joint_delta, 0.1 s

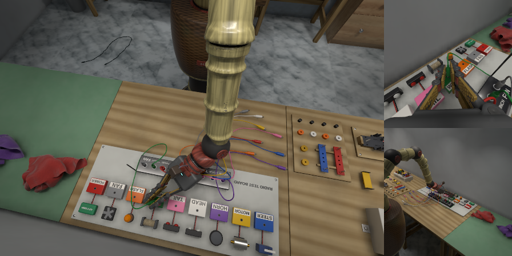R joints -9 53 29 75 -113 49 -26, 815 -67 65, 64 -60 -48, -68 -73 1, 11. Torso joints 285. Base. Camera 817 70 680, -41 -9 -91, -18 98 -1

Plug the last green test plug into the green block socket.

R494500500505512495494489 B500500500
